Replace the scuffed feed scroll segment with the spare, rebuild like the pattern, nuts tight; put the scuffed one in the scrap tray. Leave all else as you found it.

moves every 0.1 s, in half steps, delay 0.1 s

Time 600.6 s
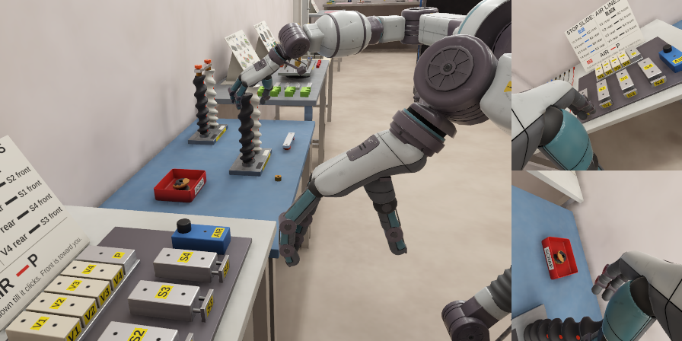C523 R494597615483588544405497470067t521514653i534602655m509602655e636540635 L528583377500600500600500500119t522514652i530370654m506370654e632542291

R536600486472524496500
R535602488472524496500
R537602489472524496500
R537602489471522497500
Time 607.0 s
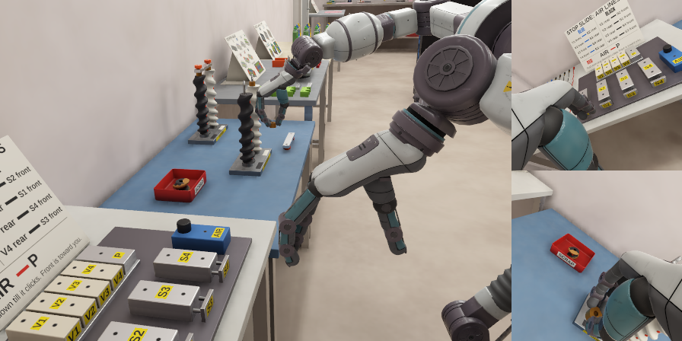C523 R509603611500600500401500512012t522539653i534572654m509572655e645532635 L528583377500600500600500500119t522514652i530370654m506370654e632542291

R469396526t500512497
R462402534t500511497
R453406537t500513497
R447412543t500511497i499495499
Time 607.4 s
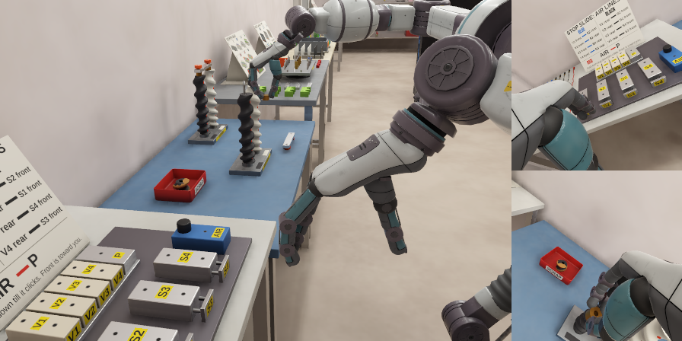C523 R504584616500600500401500512012t522539653i534572654m509572655e642535636 L528583377500600500600500500119t522514652i530370654m506370654e632542291

R440434551t500510498i499496499m500494498
R435460557t500511497m500494497
R442486552t500512497i499494498m500493497
R456502539t500513496
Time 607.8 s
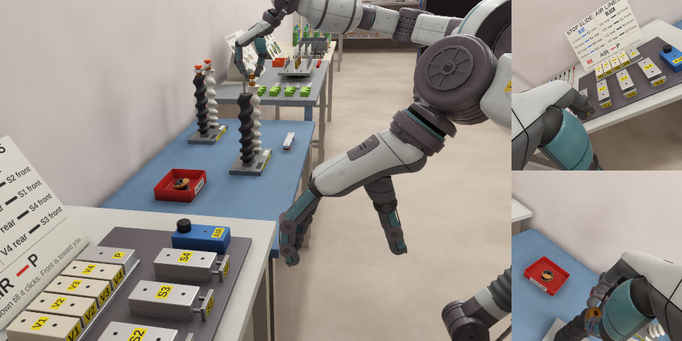C523 R490569627500600499401501512013t522539653i534572655m509572655e624544634 L528583377500600500600500500119t522514652i530370654m506370654e632542291

R476506521m499493497
hold
Rt500511497i499495498
Rt499509498i499496499m500494498
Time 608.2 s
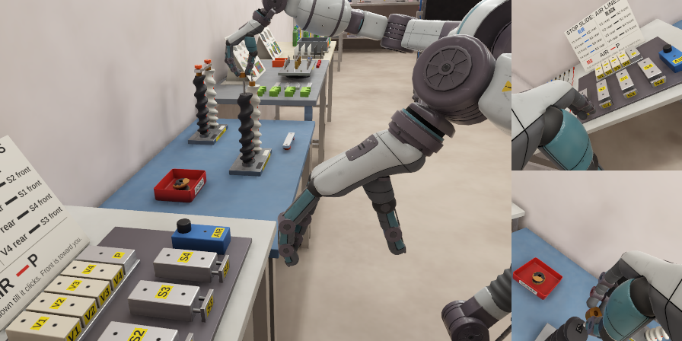C523 R486570631501600499401501512012t522539653i534572654m509572655e621546633 L528583377500600500600500500119t522514652i530370654m506370654e632542291

R502502501502500501500
R504512505504500505500
R506522506506500506500
R508524502
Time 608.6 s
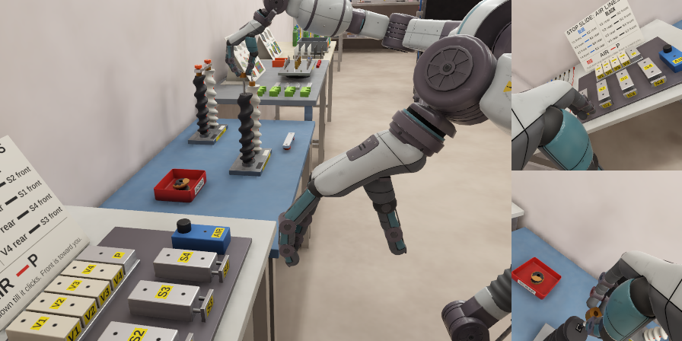C523 R486571632499600501401499512013t522539653i534572655m509572655e622545634 L528583377500600500600500500119t522514652i530370654m506370654e632542291

R504518500
R500510500
Rt500510497
Rt500511497m499494497
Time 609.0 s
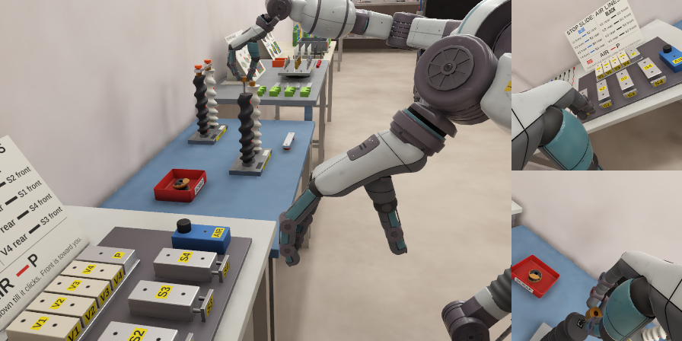C523 R487574632498600503401497512013t521539653i534572655m509572655e625545634 L528583377500600500600500500119t522514652i530370654m506370654e632542291

hold
R502500501t501513496i499495498m499493496
R499512502t501518495i498492497m500490496
R497524501t501516495i498493497m500491496
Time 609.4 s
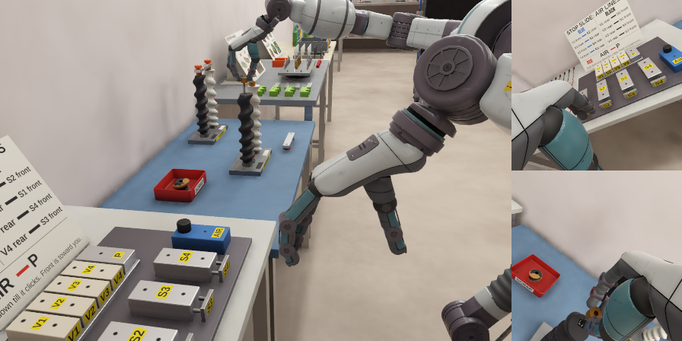C523 R487575632498600503401497512012t522539653i534572655m508572655e625545634 L528583377500600500600500500119t522514652i530370654m506370654e632542291

R497534501499500497500
R499536502
R500536500500500500500
R501530498
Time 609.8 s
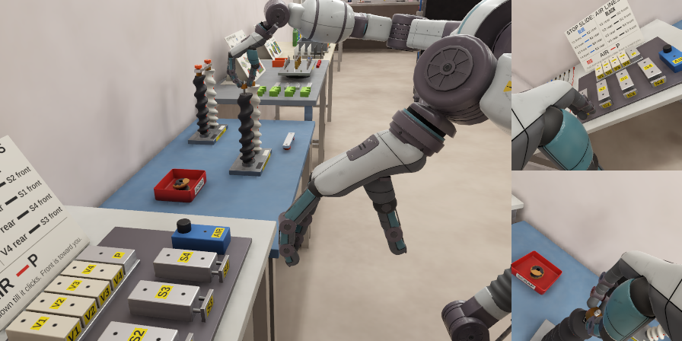C523 R486582632499600503401499512012t522539653i533572654m509572655e626546634 L528583377500600500600500500119t522514652i530370654m506370654e632542291

R500518500
hold
hold
hold
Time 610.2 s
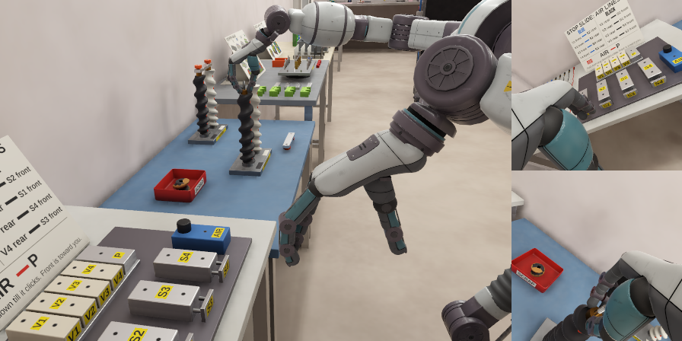C523 R486585632499600503401498512012t522539653i533572654m509572655e626546634 L528583377500600500600500500119t522514652i530370654m506370654e632542291

hold
R500500500t500512497i499494498m500493497
Rt500504499i500498499m500498499
Rt500499500i500501500m500501500
R500500500
Rt500499500i500501500m500501500
R500496500i500501500m500501500
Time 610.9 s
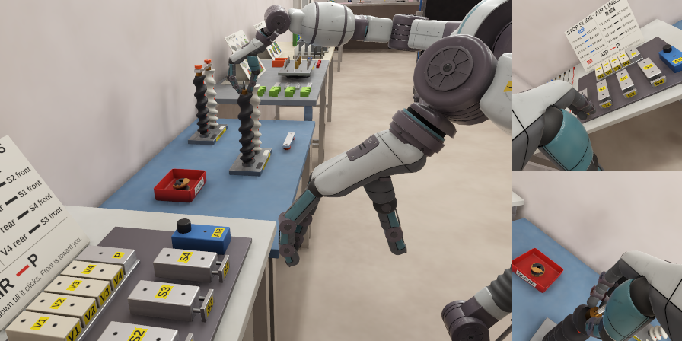C523 R486585632499600503401498512015t522537653i534573654m509573655e626546634 L528583377500600500600500500119t522514652i530370654m506370654e632542291

R500480500t500497500i500503500m500503500
R500460500t500493500i499509500m500509500
R500440500t500491500i500512500m500513499
R498428499t500490500i500512500m500513499
